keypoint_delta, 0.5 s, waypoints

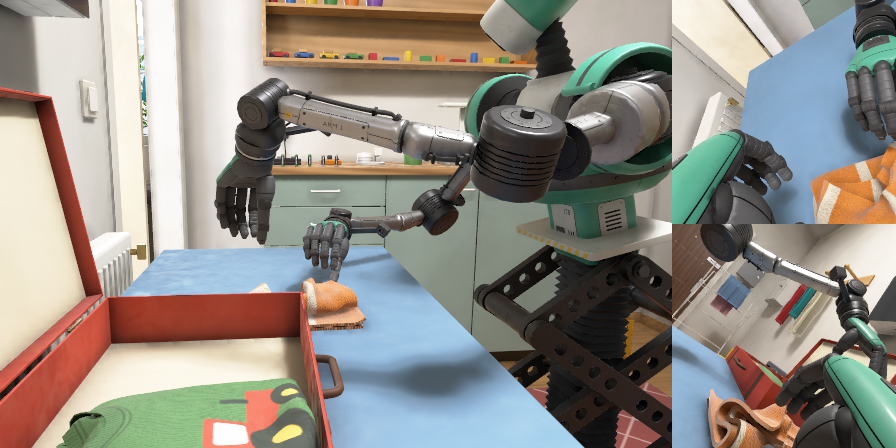R -5 242 922, -9 65 -75, -9 -76 -64, 38, tips 15 21 124, 21 73 125, 4 73 125, -13 74 122, -27 75 109. L -127 152 818, 0 100 0, 44 0 -90, 41, tips 15 -19 124, 21 -75 126, 4 -74 125, -12 -75 122, -28 -77 109. Base. Camera 304, 0 17 99, 100 -1 0

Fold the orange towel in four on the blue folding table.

R497505495500502501500495496t500500500i500500500m500500500r500500500l500500500 L498500500503499496498499504t500501500i500500500m500500500r500500500l500500500 B500500500
